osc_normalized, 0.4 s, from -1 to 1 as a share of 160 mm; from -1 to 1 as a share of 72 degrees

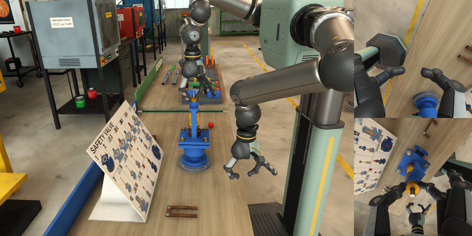R 456 67 1081, 0 -2 -100, -89 -46 1, 22, tips 0 -22 143, 23 78 145, 0 18 146, -23 84 143. L 324 323 875, 0 0 -100, 99 16 0, 30, tips 0 25 129, 23 -102 129, 0 -23 131, -23 -102 129. Base. Camera 586 1058 1434, -6 -91 -40, -100 8 -4

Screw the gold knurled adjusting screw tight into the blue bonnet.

[0.001, 0.006, 0.001, 0.002, -0.005, -0.005, 0.62, 0.000, -0.192, 0.089, 0.000, 0.000, 0.000, 0.000, 0.289, 0.190, 0.000, 0.000, 0.000, 0.000, 0.000, 0.000, 0.000, 0.000, 0.000, 0.52, 0.000, 0.000, 0.000, 0.000, 0.000, 0.000, 0.000, 0.000, 0.000, 0.000, 0.000, 0.000, 0.000, 0.000, 0.000]
